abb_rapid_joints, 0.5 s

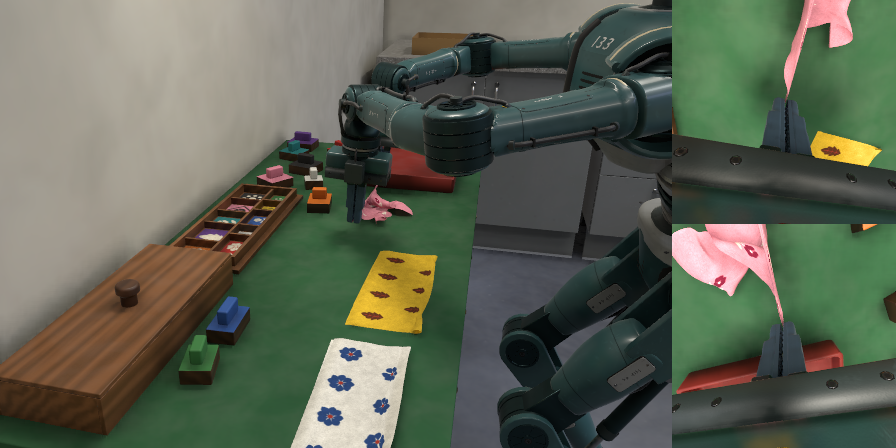R joints 82 27 -88 89 -101 85 -28, 506 -98 45, 8 1 -100, 100 1 8, 2. L joints 82 33 -89 91 80 -85 -31, 509 134 46, 7 0 -100, -100 0 -7, 2. Torso joints 313. Base. Camera 275 1178 490, 23 -89 -40, -97 -25 0
T_ROB_R: MoveAbsJ [81.7,27.3,-88.3,89.2,-101.1,85.4,-28.4], vmax, fine, tool0;
T_ROB_R: g_MoveTo 1.6;
T_ROB_L: MoveAbsJ [82.1,32.6,-88.7,90.6,80.1,-84.9,-31.4], vmax, fine, tool0;
T_ROB_L: g_MoveTo 1.8;
Set_torso [312.8];
Set_base [0.0,0.0,0.0];

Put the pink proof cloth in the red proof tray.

T_ROB_R: MoveAbsJ [80.0,23.4,-88.7,78.8,-99.4,84.7,-35.0], vmax, fine, tool0;
T_ROB_R: g_MoveTo 0.0;
T_ROB_L: MoveAbsJ [80.2,28.3,-88.8,80.0,81.7,-84.5,-37.7], vmax, fine, tool0;
T_ROB_L: g_MoveTo 1.1;
